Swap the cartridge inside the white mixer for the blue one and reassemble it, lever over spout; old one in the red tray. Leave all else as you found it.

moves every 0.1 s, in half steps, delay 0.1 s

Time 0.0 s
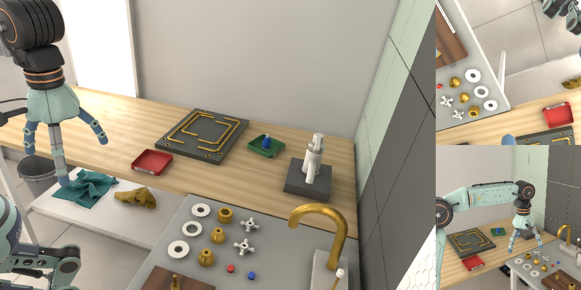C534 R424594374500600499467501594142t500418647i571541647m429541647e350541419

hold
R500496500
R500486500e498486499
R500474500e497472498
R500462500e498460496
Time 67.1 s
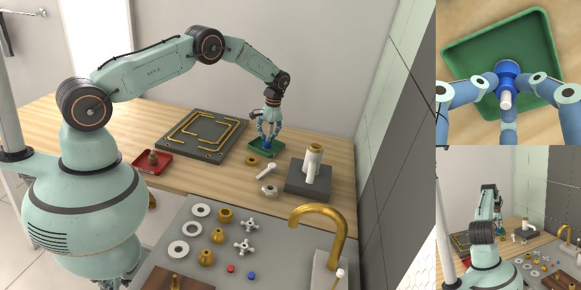C534 R557666517500600499508501600020t500480646i513508647m483510647e489565478

Rt500503499i495497498m504498498
Rt500509496i488493493m511494494
Rt500512495i485492492m512493493
Ri487492492
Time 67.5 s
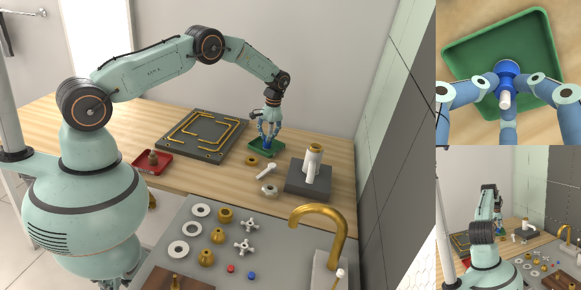C534 R557666516500600499508501600017t500481647i512507647m485508646e489565478

R500496500m512493493
R500478500
R501454498
R506432490502492501500
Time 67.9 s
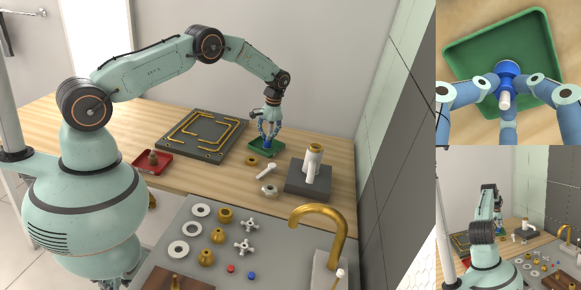C534 R557664517500600499508501600016t500482646i512507646m485508646e489563478

R515416476502482501500t500511495i487492492m513493493
R525416456500472500500t500513494i485491491m515492492
R534422441500468500500t500514493i483490489m516491490
R543432430500464500500t500515493m517490490
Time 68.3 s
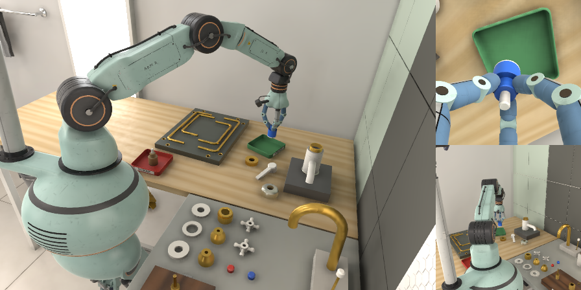C534 R560647511500600499495501600016t500482646i512507646m486508646e488554473

R549438422500462500500i483489489
R551446418500460500500
R550452416500460500500
R551460414500462500500
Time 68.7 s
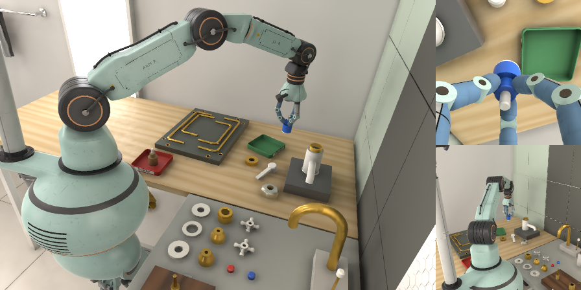C534 R570633495500600500467500594016t500482646i511507646m486508646e491551464

R555466412500462500500
R556476410500466500500
R554484413498470499500
R539504437498480499500
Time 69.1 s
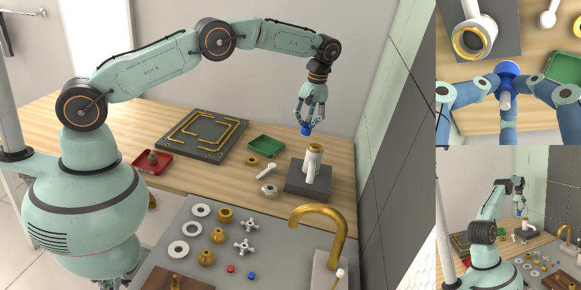C534 R581626475500600500442500582016t500482646i511507646m486508646e497556454

R524520461500488500500
R510518485500494500500
R502506497
hold
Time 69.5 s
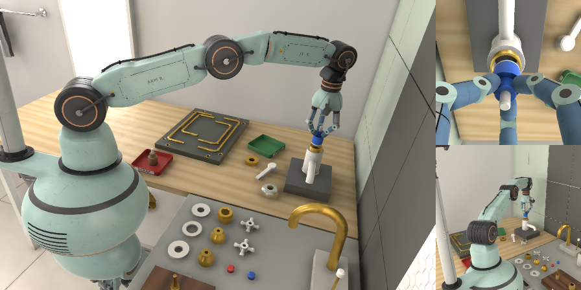C534 R587628466500600500434500575016t500482646i511507646m486508646e502565448

Rt500510495i488492493m511493494
R500502500
R500506500
R502510501
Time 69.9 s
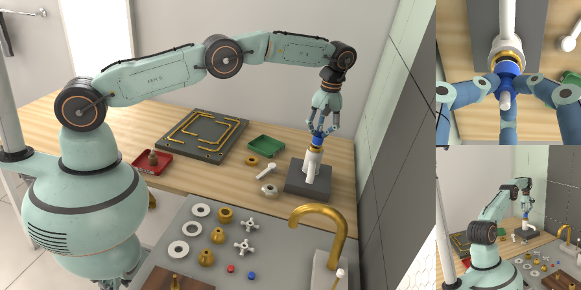C534 R587628466500600499434501575016t500482646i511507646m485508646e502564449

R502514501
R500518500
R500522500
R499528502t500511495m512492493
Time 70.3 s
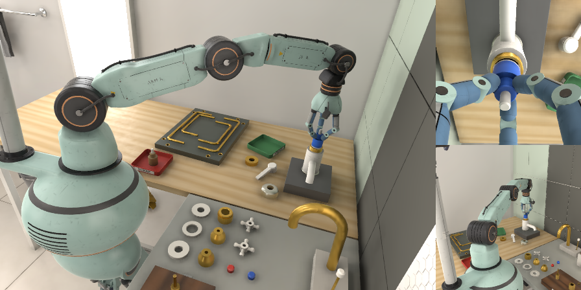C534 R587631466500600499434501575016t500482646i512507646m485508646e502565449

R500526500
R500522500
R500518500
R500516500
